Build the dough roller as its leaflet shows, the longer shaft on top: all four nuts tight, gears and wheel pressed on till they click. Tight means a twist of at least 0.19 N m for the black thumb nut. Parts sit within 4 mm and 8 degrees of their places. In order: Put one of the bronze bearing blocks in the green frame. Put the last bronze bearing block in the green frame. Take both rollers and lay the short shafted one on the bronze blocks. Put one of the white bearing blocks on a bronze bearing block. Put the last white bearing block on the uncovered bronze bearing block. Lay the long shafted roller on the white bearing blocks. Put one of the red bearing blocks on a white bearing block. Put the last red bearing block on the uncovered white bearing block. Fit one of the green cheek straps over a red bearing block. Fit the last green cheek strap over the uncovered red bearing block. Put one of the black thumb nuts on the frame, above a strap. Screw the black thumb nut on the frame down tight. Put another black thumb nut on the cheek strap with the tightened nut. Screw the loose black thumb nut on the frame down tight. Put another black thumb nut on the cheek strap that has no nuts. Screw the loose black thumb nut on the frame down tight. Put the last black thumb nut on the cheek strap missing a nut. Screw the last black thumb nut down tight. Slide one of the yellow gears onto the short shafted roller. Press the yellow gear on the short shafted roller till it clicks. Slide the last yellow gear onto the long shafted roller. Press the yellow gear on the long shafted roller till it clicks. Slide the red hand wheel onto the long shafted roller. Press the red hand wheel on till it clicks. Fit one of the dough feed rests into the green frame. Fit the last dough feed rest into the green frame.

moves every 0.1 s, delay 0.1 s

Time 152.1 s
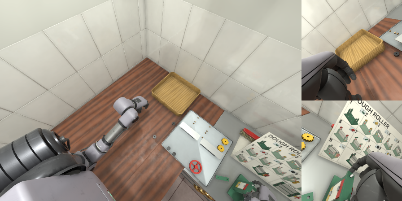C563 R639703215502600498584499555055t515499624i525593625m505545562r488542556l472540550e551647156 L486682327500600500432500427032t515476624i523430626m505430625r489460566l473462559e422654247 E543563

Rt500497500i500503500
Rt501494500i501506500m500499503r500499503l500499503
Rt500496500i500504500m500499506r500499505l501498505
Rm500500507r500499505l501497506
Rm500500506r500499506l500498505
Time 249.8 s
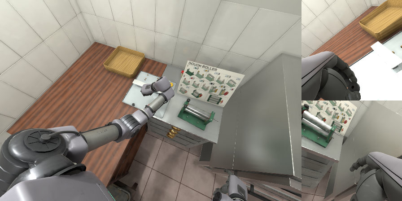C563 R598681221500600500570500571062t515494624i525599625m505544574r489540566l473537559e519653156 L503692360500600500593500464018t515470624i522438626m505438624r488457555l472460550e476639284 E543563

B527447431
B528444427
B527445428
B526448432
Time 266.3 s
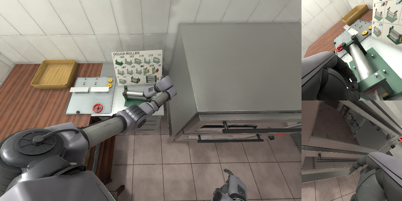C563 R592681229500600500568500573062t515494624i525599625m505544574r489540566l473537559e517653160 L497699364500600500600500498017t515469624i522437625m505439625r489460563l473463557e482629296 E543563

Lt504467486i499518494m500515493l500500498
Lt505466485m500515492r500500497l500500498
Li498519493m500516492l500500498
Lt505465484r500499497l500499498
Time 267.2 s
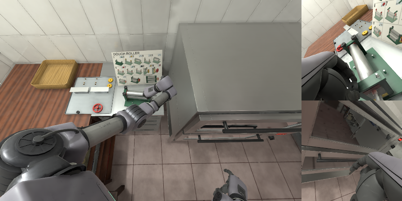C563 R592681229500600500568500573062t515494624i525599625m505544574r489540566l473537559e517653160 L497699364500600500600500498016t514469624i522437625m505439625r488458557l473461552e482629296 E543563

L500500500500522500500l500499499
L500500500500542499500m500519490l500499499
L500500500500552499500
L500500500500554500500
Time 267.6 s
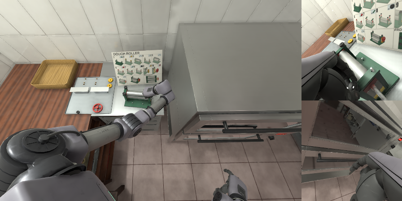C563 R592681228500600500568500573062t515494624i525599625m505544574r489540566l473537559e517653160 L497699364501600500591499458016t514469624i522437625m505439625r488457556l472460551e476637288 E543563

L501500499501553500500
L500500499501552500500
L500500499500552499500
L500500499500550499500
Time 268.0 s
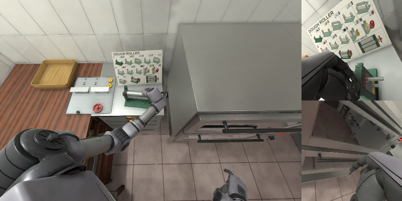C563 R592681228500600500568500573062t515494624i525599625m505544574r489540566l473537559e517653160 L497699364499600500534500406016t514468624i522437625m505439625r488457556l472460550e461649274 E543563

L500500499500549499500
L500500499500548499500
L500500499500547499500
L501499499500544499500
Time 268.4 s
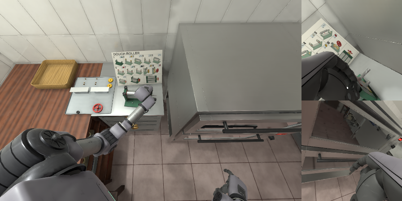C563 R592681229500600500568500573062t515494624i525599625m505544574r489540566l473537559e517653160 L497699363499600500464500407016t514468624i522437625m505439625r488457556l472460550e446652272 E543563

L501499499500541499500
L501499499499535499500
L501499499499521499500
hold
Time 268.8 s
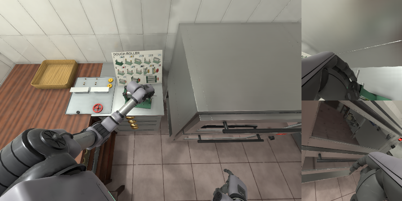C563 R592681229500600500568500573062t515494624i525599625m505544574r489540566l473537559e517653160 L497699363500600501420500439016t514468624i522437625m505439625r488457556l472460550e435650280 E543563

hold
hold
L500500500499521500500
L500500500499539500500
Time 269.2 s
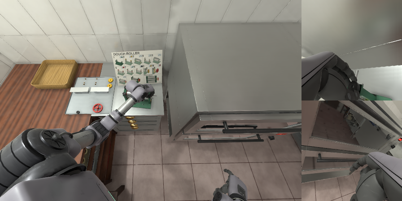C563 R592681228500600500568500573062t515494624i525599625m505544574r489540566l473537559e517653160 L497699363500600501417500445016t514468624i522437625m505438625r488457556l472460550e434649282 E543563

L500499501499530500500t507460479m500521489
L500499500
L500499500500502500500
hold
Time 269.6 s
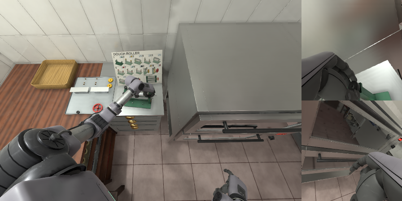C563 R592681229500600500568500573062t515494624i525599625m505544574r489540566l473537559e517653160 L497699364500600500403500476016t515468624i522437625m505439625r488457556l472460550e433645290 E543563

hold
L500500500499521500500
L500499500499539500500
L500499500500530500500
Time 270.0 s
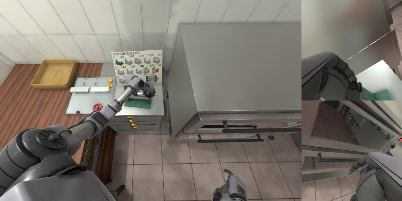C563 R592681229500600500568500573062t515494624i525599625m505544574r489540566l473537559e517653160 L497699364500600500400500496016t516468624i522437625m505439625r488457556l472460550e433644293 E543563

L500499499500512500500
hold
hold
L500500499500521500500
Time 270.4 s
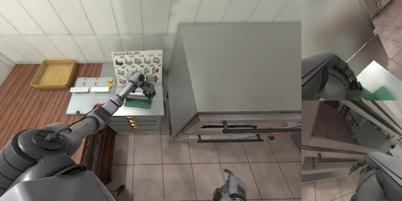C563 R592681229500600500568500573062t515494624i525599625m505544574r489540566l473537559e517653160 L497699364500600500401500515015t516468624i522437625m505440625r488457556l472460550e437641299 E543563

L499500499500539500500
L500499499499530500500
Lt503460479i498524490m500519490
hold
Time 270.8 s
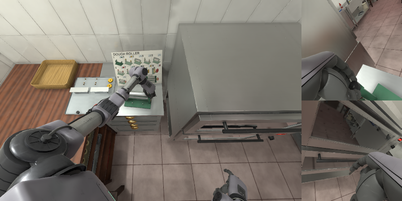C563 R592681229500600500568500573062t515494624i525599625m505544574r489540566l473537559e517653160 L497699364501600500414501550015t517468624i522437625m505440625r488457556l472460550e446635306 E543563

hold
L499500499500518501500
L499500500500534501500
L499499499500529500500
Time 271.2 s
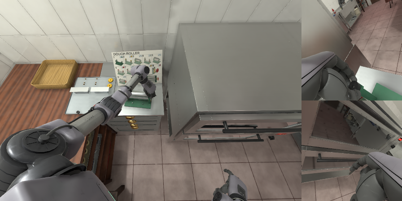C563 R592681229500600500568500573062t515494624i525599625m505544574r489540566l473537559e517653160 L497699364500600500424500565015t517468624i522437625m505440625r488457556l472460550e451632309 E543563

L499499499500514500500t501460479m500518490
L498499499500504501500
hold
hold
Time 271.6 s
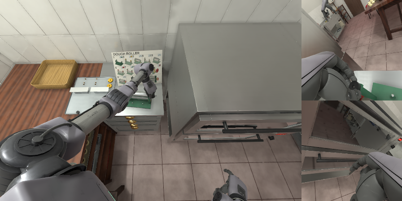C563 R592681229500600500568500573062t515494624i525599625m505544574r489540566l473537559e517653160 L497699364501600500437500578015t517469624i522437625m505440625r488457556l472460550e460624314 E543563

Lt500463483i498522491m500516492
Lt499482494i499510497m500508497
Lt500501500i500499500m500501500
Lm500499500
L498500499
Lt500500499i500499500m500499499
Lt500501500i500498500m500499499
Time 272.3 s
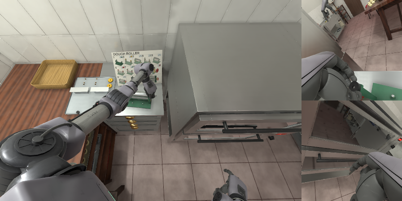C563 R592681229500600500568500573062t515494624i525599625m505544574r489540566l473537559e517653160 L497699364500600500437500578020t518471624i522435626m505437626r488457556l472460550e460625314 E543563

Lt500505500i500495500m500495499r500501502l500501501
Lt499507500i501493500m500492499r500501505l500501504
Lt498505500i500495500m500492499r500501505l501502507
Li500498500m500496500r500501505
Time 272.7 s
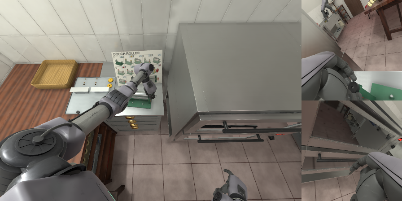C563 R592681229500600500568500573062t515494624i525599625m505544574r489540566l473537559e517653160 L497699364500600500437500578029t517475624i522431626m505432625r488458558l472461552e460625314 E543563

Lm500500501r500501505l500501504
Lr500501504l500500503
Lr500501503l500500502
Lr500501502
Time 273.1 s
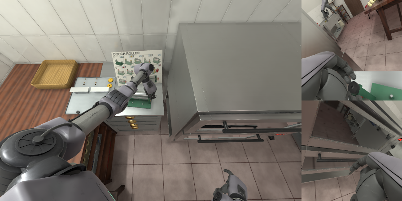C563 R592681229500600500568500573062t515494624i525599625m505544574r489540566l473537559e517653160 L497699364500600500437500578034t516478624i523429626m505429625r489459564l473462558e460625314 E543563

L500500500500495500500
L500500500500487500500
L499501500500476500500
L499500500500464500500
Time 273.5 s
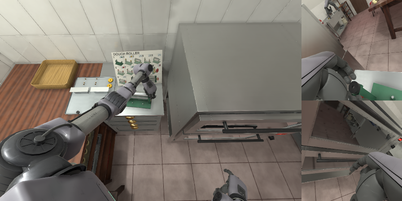C563 R592681229500600500568500573062t515494624i525599625m505544574r489540566l473537559e517653160 L497699364500600500430500572034t515478624i523429626m505429626r489460566l473462559e456628312 E543563

L499500499500455500500
L500500499500451499500
L501500499500448499500
L500500499501448499500
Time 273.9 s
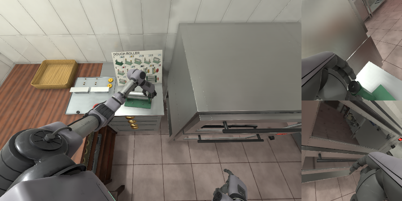C563 R592681229500600500568500573062t515494624i525599625m505544574r489540566l473537559e517653160 L497699364499600500402499517034t515478624i523429626m505429626r489460566l473462559e438640300 E543563

L500500499501455499500
L501500499501465499500
L501499501501472500500
L500500500500474500500
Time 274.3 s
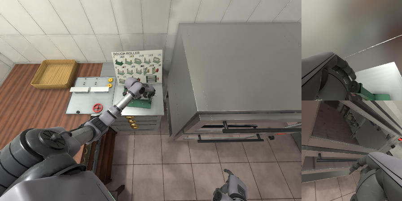C563 R592681228500600500568500573062t515494624i525599625m505544574r489540566l473537559e517653160 L497699363500600499409500459034t515478624i523429626m505429626r489460566l473462559e432648286 E543563

L500501500500475500500
L501501500501477500500
L501501500501478501500
L500501499500478501500
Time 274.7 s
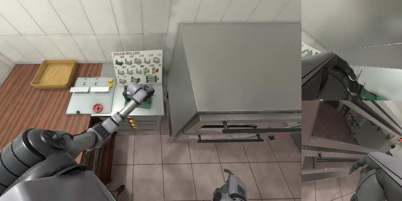C563 R592681229500600500568500573062t515494624i525599625m505544574r489540566l473537559e517653160 L497699364501600500434500425034t515478624i523429626m505429626r489460566l473462559e436651278 E543563

L501500499500479500500
L501500500500481500500
L501500500500488500500
hold
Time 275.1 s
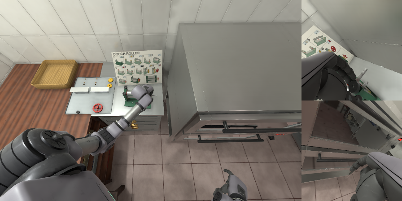C563 R592681228500600500568500573062t515494624i525599625m505544574r489540566l473537559e517653160 L497699363500600500460500408034t515478624i523429626m505429626r489460566l473462559e442652273 E543563

L500500500500499500500
hold
L500500500
L500500500500496501500
